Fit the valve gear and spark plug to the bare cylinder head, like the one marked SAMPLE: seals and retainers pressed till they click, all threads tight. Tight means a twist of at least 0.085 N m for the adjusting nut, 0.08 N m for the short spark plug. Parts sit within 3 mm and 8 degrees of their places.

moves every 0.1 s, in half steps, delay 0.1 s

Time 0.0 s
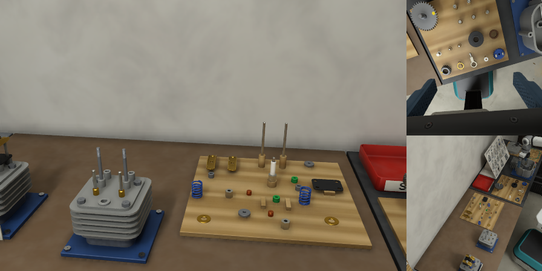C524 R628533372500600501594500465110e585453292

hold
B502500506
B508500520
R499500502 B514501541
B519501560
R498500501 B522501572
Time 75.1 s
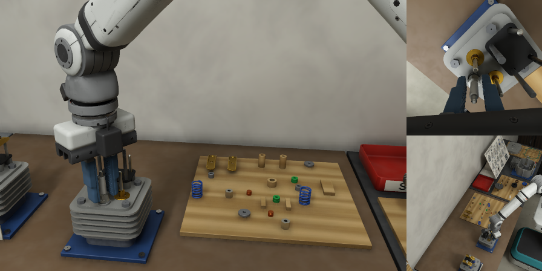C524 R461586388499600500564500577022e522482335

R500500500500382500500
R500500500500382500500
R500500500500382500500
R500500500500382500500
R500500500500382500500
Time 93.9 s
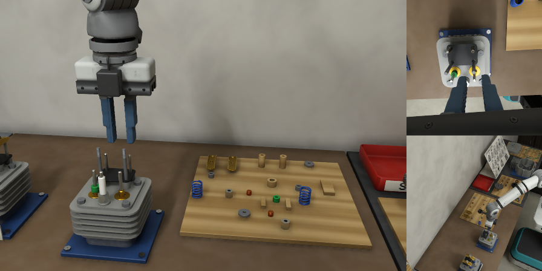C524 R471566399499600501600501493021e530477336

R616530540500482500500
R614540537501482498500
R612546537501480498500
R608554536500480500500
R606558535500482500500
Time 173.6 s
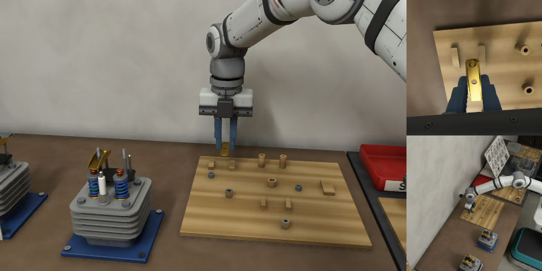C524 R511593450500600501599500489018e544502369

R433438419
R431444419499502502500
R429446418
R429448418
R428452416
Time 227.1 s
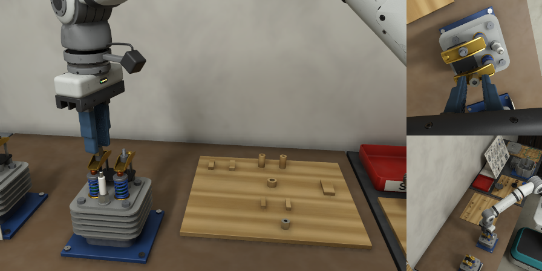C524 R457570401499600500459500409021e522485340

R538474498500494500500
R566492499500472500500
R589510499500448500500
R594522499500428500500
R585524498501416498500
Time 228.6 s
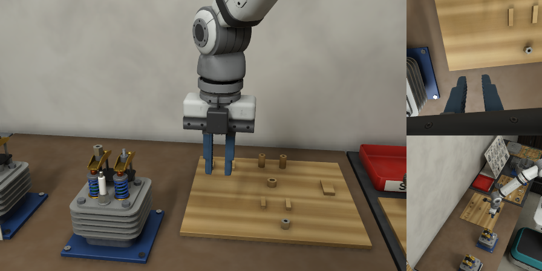C524 R509583400499600501600501495021e547469336

R582540497500410500500
R588548497501416498500
R589554499501444498500
R581556499501474498500
R559546497
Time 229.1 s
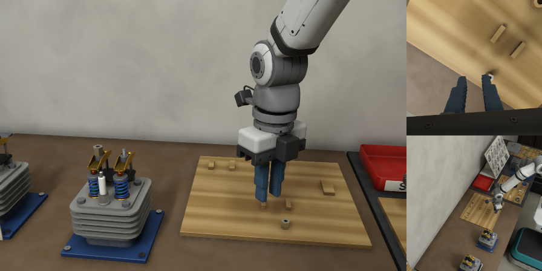C524 R531595400499600501582500557021e555469340

R534534499
R513516499
R504506499
hold
hold
R500514500
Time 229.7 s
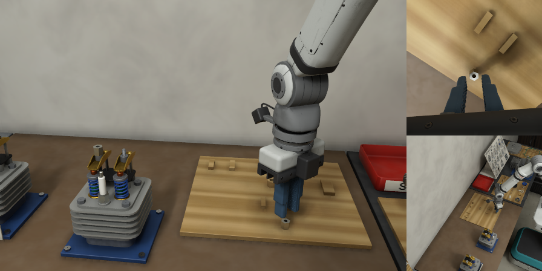C524 R537601400500600501581499558021e557471345

R500528500
R500532500
R500526500
R501514498
hold
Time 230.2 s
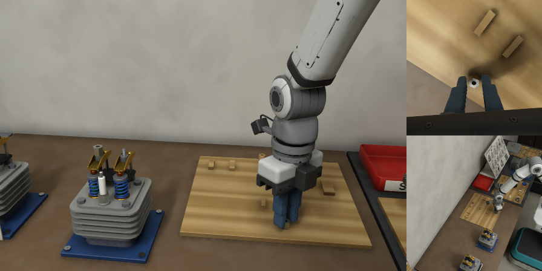C524 R537607400500600501581499558021e556474348

hold
R500500500500500500479
hold
hold
hold
hold
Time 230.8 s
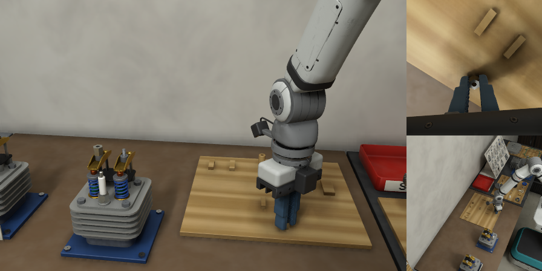C524 R537608400500600501581499558014e556474349

hold
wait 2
R496480501
R487460501500496500500
R465440499500474500500
R442434499500448500500
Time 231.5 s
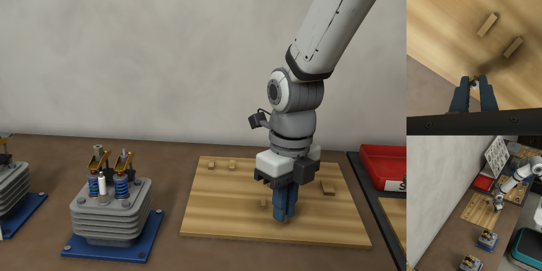C524 R535602400500600501579499561013e556472346

R434438501500426500500
R436448499498412501500
R440458500498408501500
R442462501500408500500
R444466501500406500500
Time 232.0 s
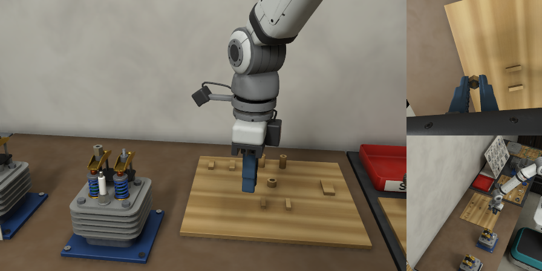C524 R519588400500600500518500598013e552468338

R446468500500406500500
R448470500499406502500
R446470500499406502500
R446472500500408500500
R444472499500408500500
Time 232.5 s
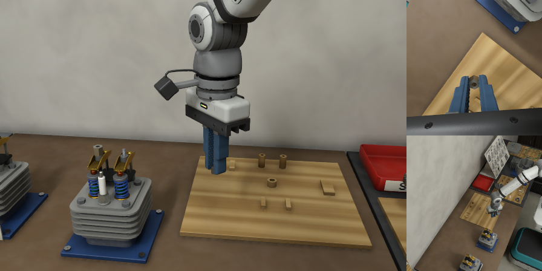C524 R504580400500600500436500577013e547468336

R440472500500406500500
R437472502499406502500
R427470501499406502500
R419466501500412500500
R409468500500436500500
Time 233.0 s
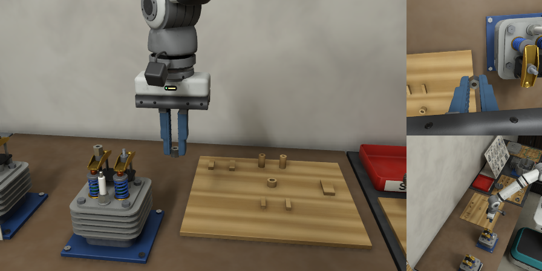C524 R487572400500600500400500502013e540471335

R405472499500464500500
R425486500499486502500
R452500499
R479504501
hold
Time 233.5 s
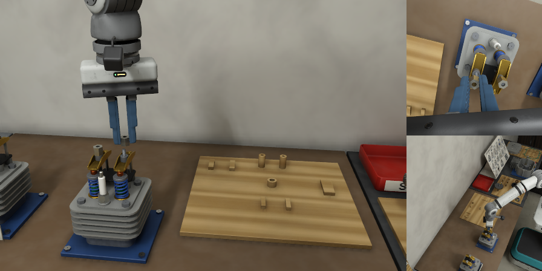C524 R468568400499600500402500478013e530478337

hold
hold
hold
R500504500
R501510498
R501512498
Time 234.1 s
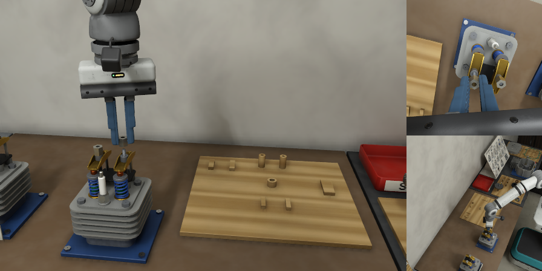C524 R468568400499600500402499478013e529478337

R500512500
R500510500
R500510500
R500506500
hold
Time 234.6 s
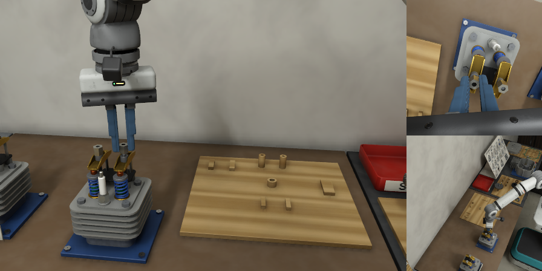C524 R468571400499600500402499478013e529479338

hold
R500500500500546500500
R499500502500594500500
R499500502500614500500
R499500502500614500500
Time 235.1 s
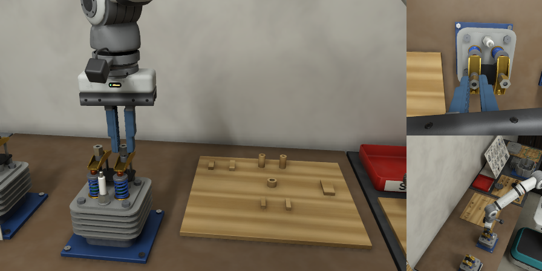C524 R468571400499600500401499511013e529479338

R502500501500616500500
R502500501500616500500
R502500501501616498500
R502500501501616498500
R502500501500616500500
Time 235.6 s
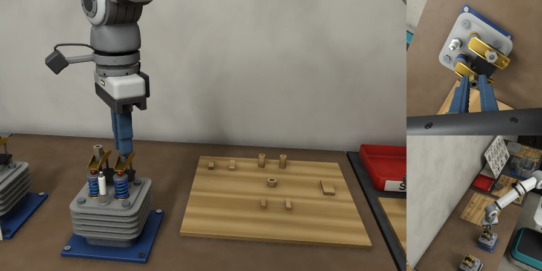C524 R468571400499600500462499592013e529479338

R502500501500614500500
R502500501500614500500
R502500501500616500500
R502500501500616500500
R502500501500616500500
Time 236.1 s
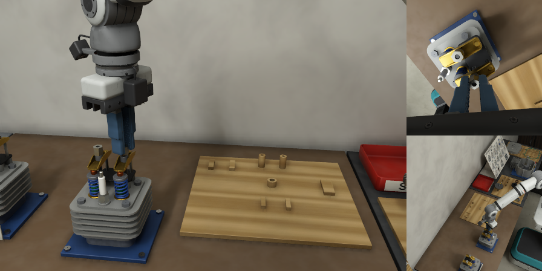C524 R468571400499600501562500578013e529479338

R502500501500616500500
R500500500500616500500
R501500498500614500500
R501500498500614500500
R500500500500616500500
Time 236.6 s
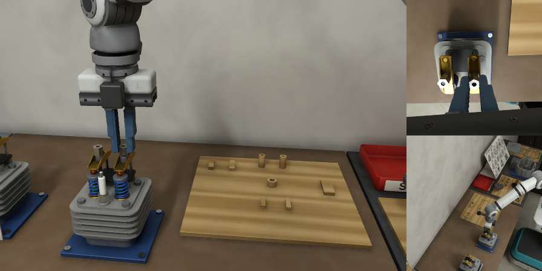C524 R468571400499600501599501484013e529479338

R500500500500616500500
R500500500500616500500
R500500500500616500500
R500500500500616500500
R500500500500614500500
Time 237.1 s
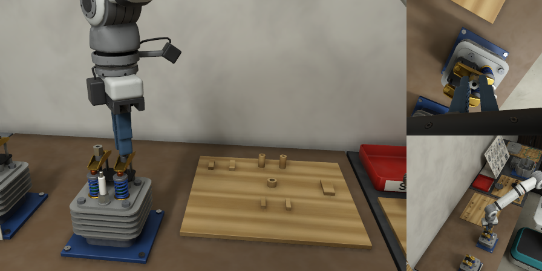C524 R468571400500600500533501406013e528479338

R500500500500614500500
R500500500500608500500
R500500500500568500500
R500500500500526500500
hold
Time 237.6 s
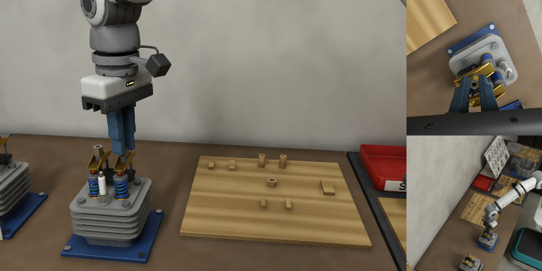C524 R468571400500600500445500416013e528479338

hold
R500500500500500500510
R500500500500500500506
hold
hold
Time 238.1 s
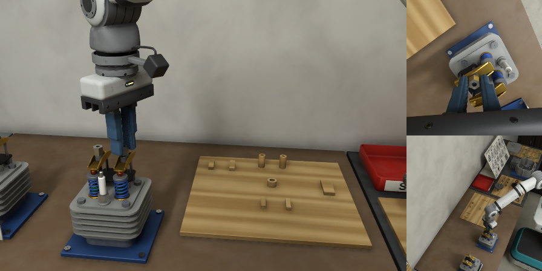C524 R468571400500600500443500418020e528479338

R500500500500492500500
R500500500500452500500
R500500500500408500500
R500498500500386500500
R500498500500382500500
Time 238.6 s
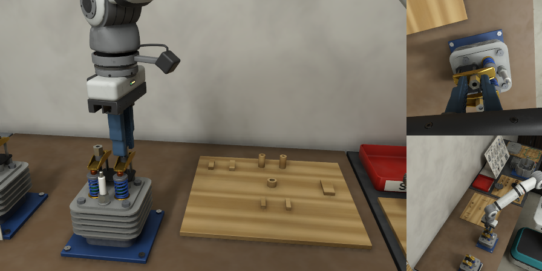C524 R468572400500600500485500401019e528479338

R500500500500382500500
R500500500500382500500
R501500498500382500500
R501498498500382500500
R500500500500382500500
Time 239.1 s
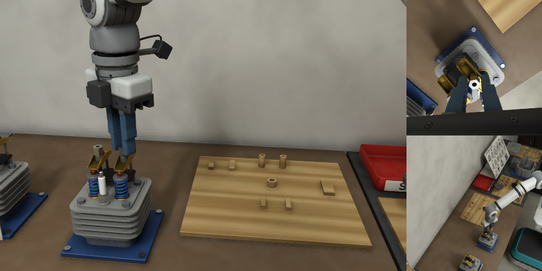C524 R468572400500600501581501441019e528479338

R500500500498382499500
R500500500498382499500
R500500500500380500500
R500500500500380500500
R500500500500382500500
